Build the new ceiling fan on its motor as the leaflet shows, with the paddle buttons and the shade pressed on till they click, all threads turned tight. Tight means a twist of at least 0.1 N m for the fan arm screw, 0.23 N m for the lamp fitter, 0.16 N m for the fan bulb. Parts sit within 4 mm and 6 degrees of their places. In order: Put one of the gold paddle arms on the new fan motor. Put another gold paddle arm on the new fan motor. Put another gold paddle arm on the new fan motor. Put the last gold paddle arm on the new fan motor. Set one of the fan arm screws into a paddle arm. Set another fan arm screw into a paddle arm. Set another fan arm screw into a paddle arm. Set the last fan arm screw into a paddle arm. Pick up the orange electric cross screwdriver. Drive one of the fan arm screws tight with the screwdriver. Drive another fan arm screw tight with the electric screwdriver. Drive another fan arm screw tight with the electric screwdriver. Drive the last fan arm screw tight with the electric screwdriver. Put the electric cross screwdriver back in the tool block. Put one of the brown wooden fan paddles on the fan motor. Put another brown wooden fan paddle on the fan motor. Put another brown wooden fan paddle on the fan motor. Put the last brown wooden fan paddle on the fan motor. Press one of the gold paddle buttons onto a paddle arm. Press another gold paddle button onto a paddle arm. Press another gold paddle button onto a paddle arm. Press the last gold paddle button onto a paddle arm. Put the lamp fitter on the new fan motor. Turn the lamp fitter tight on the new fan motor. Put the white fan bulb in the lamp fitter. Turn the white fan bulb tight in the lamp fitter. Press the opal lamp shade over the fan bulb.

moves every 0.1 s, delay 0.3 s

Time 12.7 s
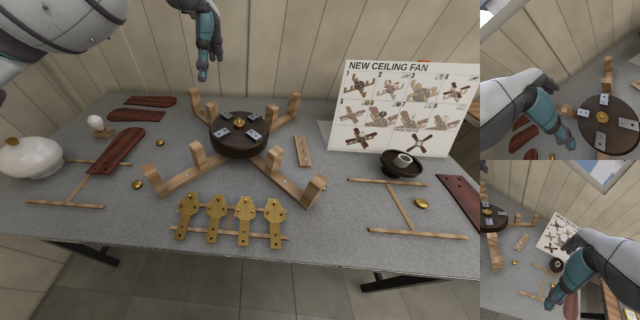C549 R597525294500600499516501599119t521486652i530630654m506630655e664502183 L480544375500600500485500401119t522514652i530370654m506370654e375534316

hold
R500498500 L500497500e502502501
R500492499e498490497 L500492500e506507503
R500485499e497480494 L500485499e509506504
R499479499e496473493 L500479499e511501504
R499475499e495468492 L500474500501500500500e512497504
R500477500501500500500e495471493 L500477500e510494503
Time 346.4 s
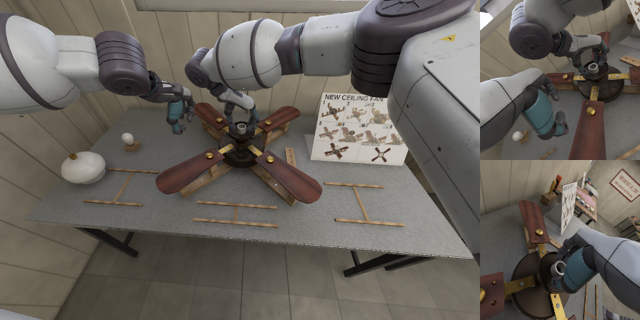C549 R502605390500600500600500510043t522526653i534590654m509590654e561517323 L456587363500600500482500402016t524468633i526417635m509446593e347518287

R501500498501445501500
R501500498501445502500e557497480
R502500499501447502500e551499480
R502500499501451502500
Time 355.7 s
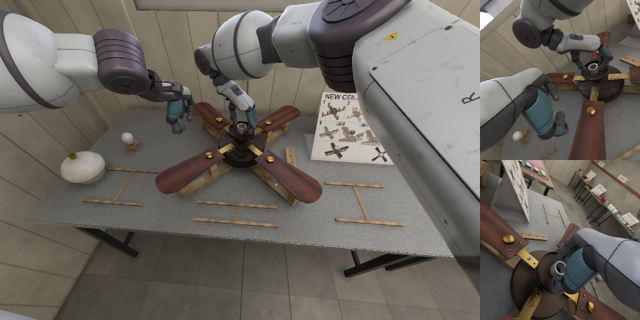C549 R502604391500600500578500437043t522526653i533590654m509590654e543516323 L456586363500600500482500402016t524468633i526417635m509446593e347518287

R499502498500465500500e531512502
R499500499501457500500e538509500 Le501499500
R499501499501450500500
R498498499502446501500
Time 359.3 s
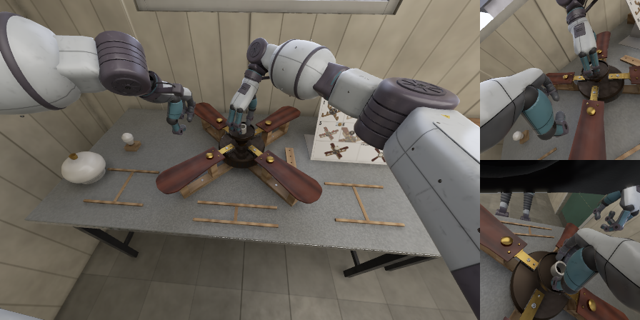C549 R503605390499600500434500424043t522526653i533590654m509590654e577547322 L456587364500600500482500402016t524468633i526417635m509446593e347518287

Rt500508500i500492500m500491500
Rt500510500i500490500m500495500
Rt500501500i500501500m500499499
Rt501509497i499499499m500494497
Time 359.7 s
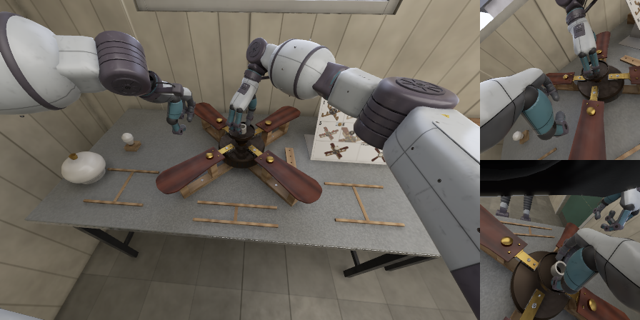C549 R503605390500600500434500425040t522528653i533589654m509587654e577547322 L456587364500600500482500402016t524468633i526417635m509446593e347518287

Rt502519494i499494497m500489495
Rt501517495i499493498m500490496
R500499500500503500500t501517495i499493498m499489496
R500499500500512500500t502520494i499491498m499487496
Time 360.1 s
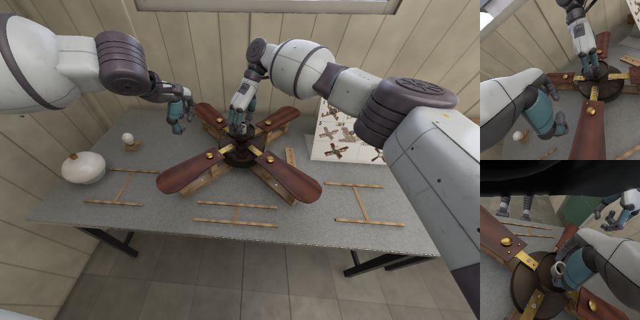C549 R503605390500600500434500425030t522534652i533585654m509585654e577547322 L456587364500600500482500402016t524468633i526417635m509446593e347518287

R501500500500523500500t502523493i499490498m499486495e530500492
R501500499500533500500t502523492
R501500499500540500500t502526492i499486497m500483495
R500500499501545501500t502526491m500483494e553495479
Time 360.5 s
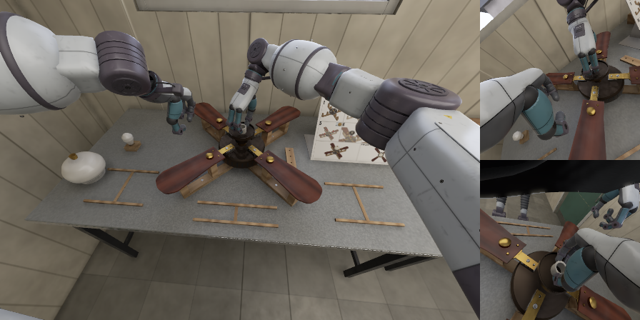C549 R503605390500600500429500430027t522536652i533583653m508584654e580548321 L456587364500600500482500402016t524468633i526417635m509446593e347518287

R499499499501547501500e550482479
R499500499501543502500e540475482
R499500499501537502500
R499500499500534502500e519470489
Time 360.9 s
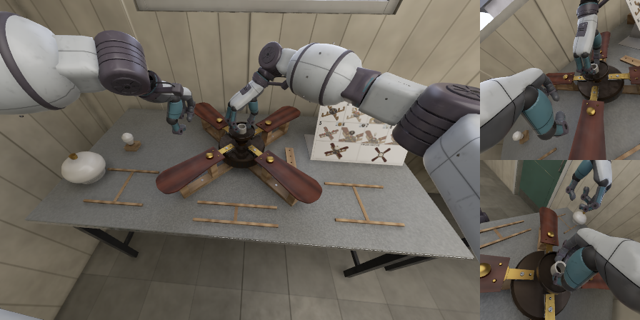C549 R503606390502600500402502478026t523536652i534582654m509583654e598547315 L456587364500600500482500402016t524468633i526417635m509446593e347518287

R498500499500532501500
R498500499501529501500
R498500499501527501500
R498500499500527500500e498480499
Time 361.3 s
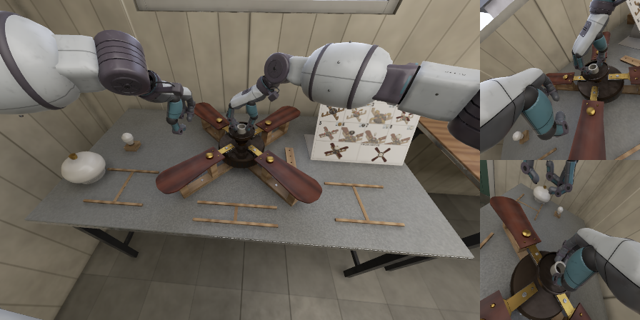C549 R502606389501600499407501535026t523535652i534582654m509583654e611535309 L456587364500600500482500402016t524468633i526417635m509446593e347518287

R498500498500528500500e499501501
R498501498500531500500e501523502
R498500499500533500500e498528504
R498500500500536500500
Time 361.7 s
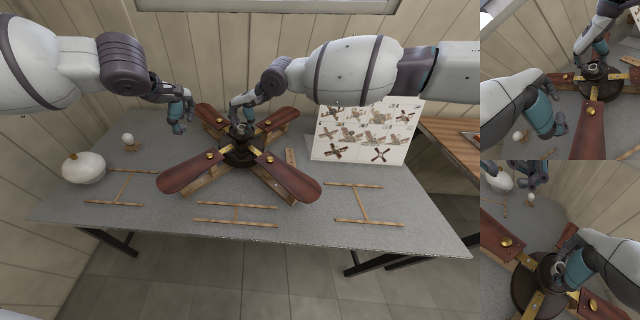C549 R502606389500600499429501571026t522535652i534581654m509583654e612523308 L456587364500600500482500402016t524468633i526417635m509446593e347518287

R497501500500541499500
R496501499500546499500i498489497m500485495e468500517
R497501500500551499500e457500521
R497501500499554499500e448502523
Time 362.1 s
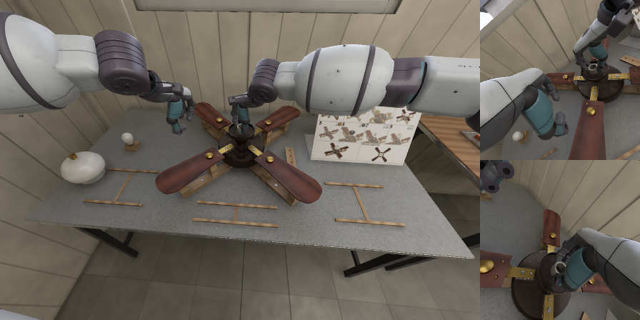C549 R502606389499600499471501596026t522535652i534581654m509583654e610531309 L456586363500600500482500402016t524468633i526417635m509446593e347518287

R497501501499555498500
R497501501498555498500e441509520
R498501501498556498500e442505516
R498502501498556498500e440488513
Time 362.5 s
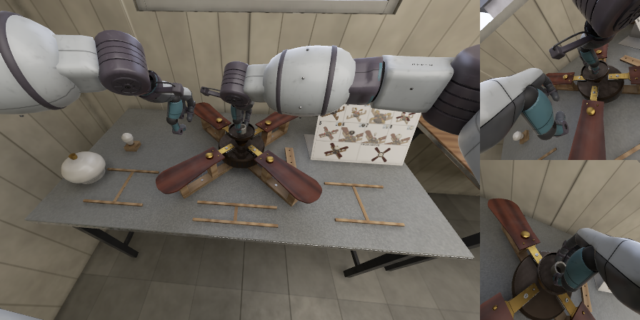C549 R502606389498600500542501591027t521535652i534581654m509583654e595532317 L456586364500600500482500402016t524468633i526417635m509446593e347518287

R499502501498555499500e441471509
R499501501498555499500e446482506
R500500501498551499500
R501500501498545500500t503526492e469514504
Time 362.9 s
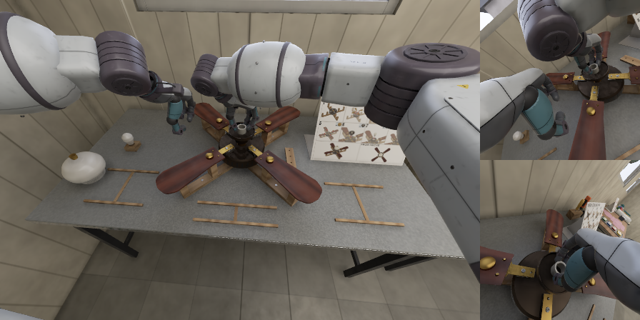C549 R502606390499600501595501531027t521535652i534581654m509583654e572533323 L456587364500600500482500402016t524468633i526417635m509446593e347518287

R501500501498531500500e481506500
R499501500498516500500e485493499
R497502499499508500500e479471498
R498501499499508500500e474459495
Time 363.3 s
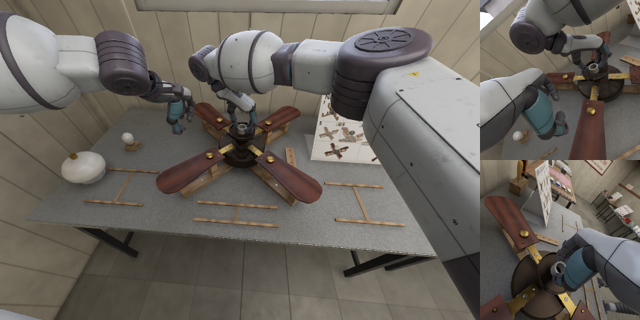C549 R502605391500600501591500458027t521535652i534581654m509583655e555531325 L456587363500600500482500402016t524468633i526417635m509446593e347518287

R499501500500508500500e478469495
R499500501500505501500e488484497
R500500501499502501500t502522493i498491497m499487496
Rt503525492i498489497m499485495
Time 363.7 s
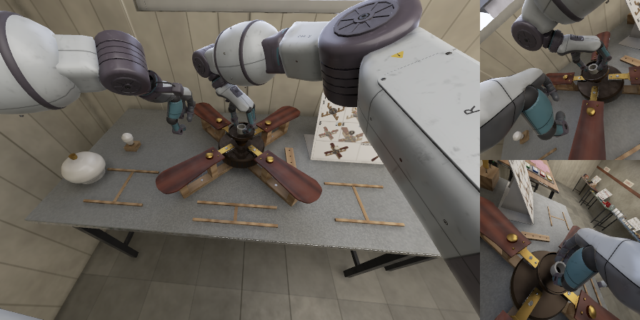C549 R502605391501600500581500441027t522535652i534581654m509583654e546521324 L456586364500600500482500402016t524468633i526417635m509446593e347518287

R499501500t503525492m499486495
Rt502519495i498492498m499489496
Rt501508498i499497499m500495498
Rt499500500i500499500m501500500
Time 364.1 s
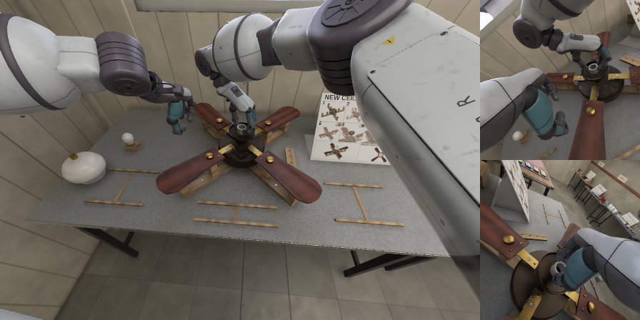C549 R502605391500600500578500437027t522535652i534582654m509583655e543518323 L456587364500600500482500402016t524468633i526417635m509446593e347518287

Rt500499500i501500500m500501500
Ri500501500
Rt500499500m500501500
Rt500498500i499502500m500502500
R500500500t499493500i500506500m500506500
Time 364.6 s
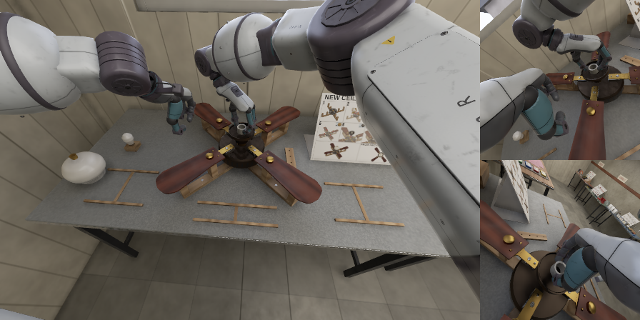C549 R502605391500600500578500437031t522533653i534584654m509585655e543518323 L456587364500600500482500402016t524468633i526417635m509446593e347518287

Ri500507500
Ri500505500m500503499
Ri500501500
Ri500499500m500499500
hold
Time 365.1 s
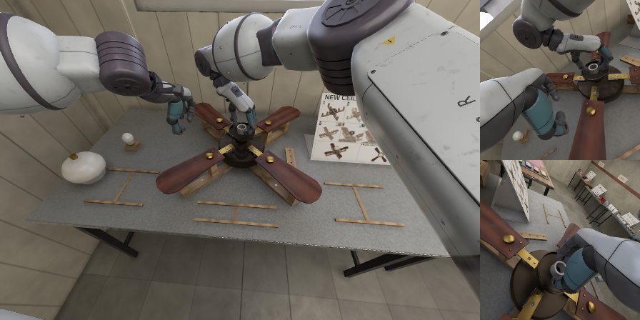C549 R502605391500600500578500437043t522527653i534590654m509591655e543518323 L456587364500600500482500402016t524468633i526417635m509446593e347518287

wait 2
R500499500
hold
R499500500501492500500e506499500
R499500500501481500500e516503501
R499500499500470500500e525508502
R500501499500463500500e534511501
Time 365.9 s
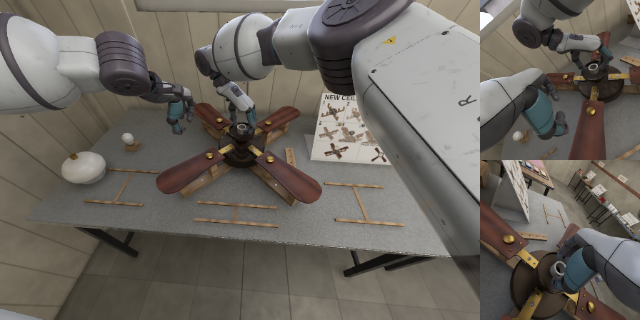C549 R502605391500600500578500437043t521526653i534590654m509590655e543517323 L456587364500600500482500402016t524468633i526417635m509446593e347518287

R499500499501455500500e540506499
R498500499502449501500
R498500498502446501500e542479492
R499499497501445500500
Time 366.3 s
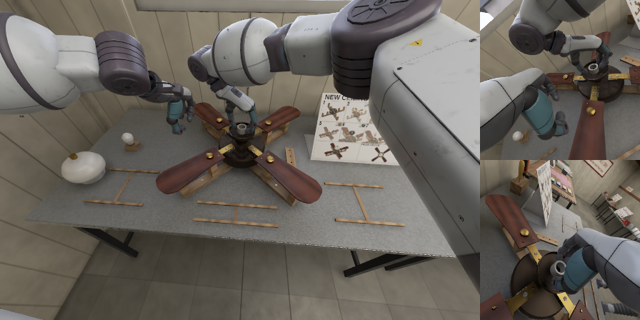C549 R502605390500600499596500473043t521526653i534590654m509590655e553520324 L456587364500600500482500402016t524468633i526417635m509446593e347518287

R499499497501444500500e547479487
R500500498501444501500e550483485
R501500498501444501500
R501500498501445502500e555497481
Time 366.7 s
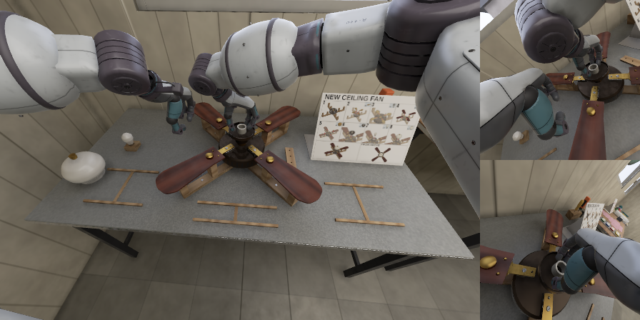C549 R501606390501600500587500549043t521526653i534590654m509590655e570514321 L456586364500600500482501402016t524468633i526417635m509446593e347518287

R502501498501448502500e549499481
R502500499501451502500
R502498500500457502500e534503485
R503500500500465502500
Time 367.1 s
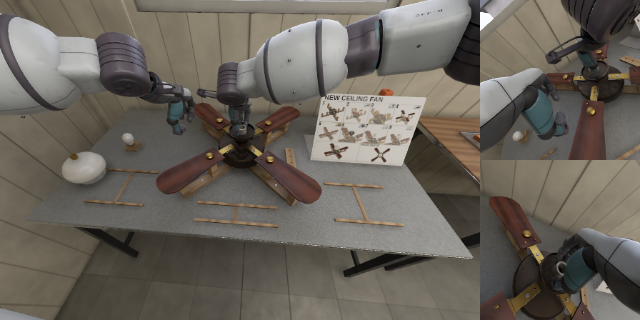C549 R501606389502600500523500597043t521526653i534590654m509590655e590510315 L456587364500600500482500402016t524468633i526417635m509446593e347518287

R502500501500471502500
R502502500499473501500
R502500501500473501500
R502500502500474501500
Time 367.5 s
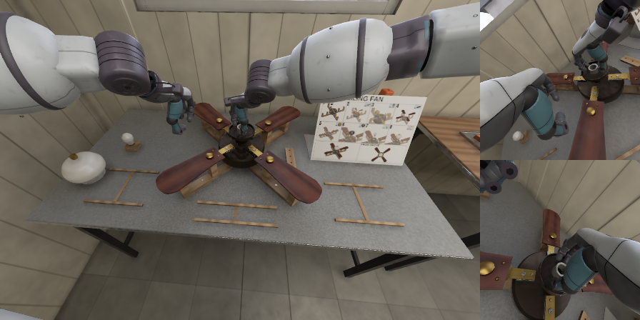C549 R501606389502600501461500592043t521526653i534590654m509590655e604510309 L456587364500600501482501402016t524468633i526417635m509446593e347518287

R502500502500475501500e512535500
R502500501499475501500e513550500
R504501501499474501500e509558501
R503501502499471501500e499562503
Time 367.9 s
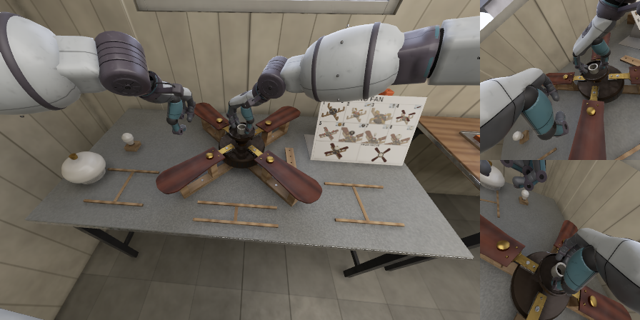C549 R502606389501600501428500569043t521526653i534590654m509590655e609515308 L456587364500600500482500402016t524468633i526417635m509446593e347518287

R503502502499467500500e488556506
R502501502499465500500
R500502501499461500500
R500501501499456499500
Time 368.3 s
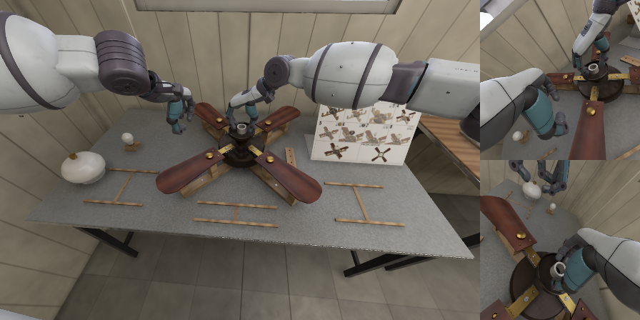C549 R502606389500600501406500535043t521526653i534590654m509590655e612538308 L456586363500600500482500402016t524468633i526417635m509446593e347518287

R499501501499455499500e449502523
R498500501499456499500
R498499501499462499500
R499500500499471498500
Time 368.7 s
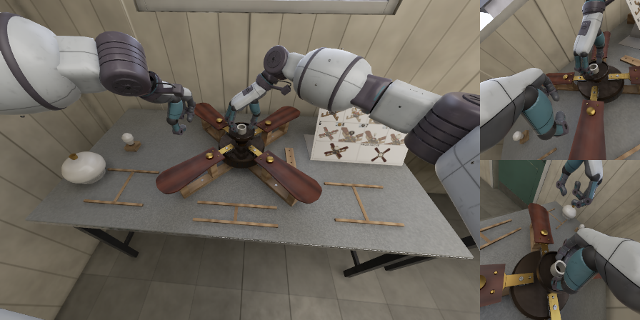C549 R503606390499600501403500478043t521526653i534590654m509590655e599551314 L456587364500600500482500402016t524468633i526417635m509446593e347518287

R500500500500481498500
hold
hold
hold
